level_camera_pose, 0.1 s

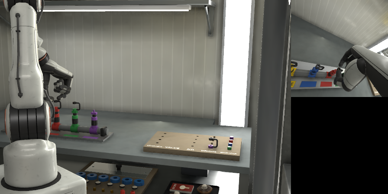R -379 331 1596, 0 100 0, 62 0 78, 7, tips 24 46 155, 26 86 157, 9 63 92, -14 60 81, -31 58 74. Base. Camera 472, 0 19 98, 100 -1 0
R405583649500600500562500578007t500500500i500500500m500500500r500500500l500500500 B500500500

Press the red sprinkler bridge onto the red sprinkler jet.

R405583649500600500562500578008t500499500i499501500m500498510r500500507l501498507
